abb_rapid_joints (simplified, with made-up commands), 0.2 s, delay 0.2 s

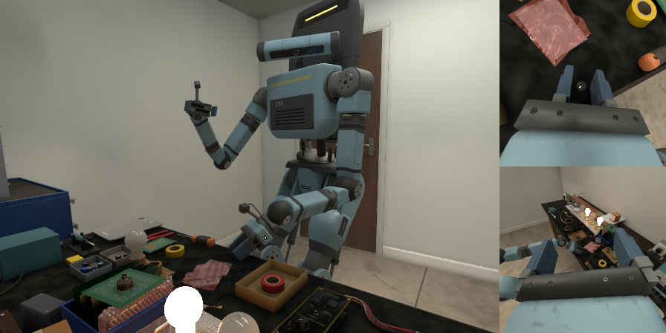R joints 31 18 -22 117 -99 58 -40, 547 -59 473, 25 97 -8, 95 -23 20, 94. L joints 3 -1 7 89 26 -42 146, 623 292 24, 79 -21 -57, -26 -97 0, 31. Torso joints 435. Camera 1035 969 379, -56 -82 -13, -82 57 -3
T_ROB_R: MoveAbsJ [30.9,18.0,-22.1,117.0,-99.1,58.5,-40.4], v10, fine, tool0;
T_ROB_R: g_MoveTo 94.0;
T_ROB_L: MoveAbsJ [2.5,-0.7,6.7,89.2,26.0,-41.8,146.3], v10, fine, tool0;
T_ROB_L: g_MoveTo 31.5;
Set_torso [435.1];

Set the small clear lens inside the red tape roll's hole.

T_ROB_L: MoveAbsJ [2.5,-0.7,6.8,89.1,26.1,-41.7,146.2], v10, fine, tool0;
T_ROB_L: g_MoveTo 13.5;
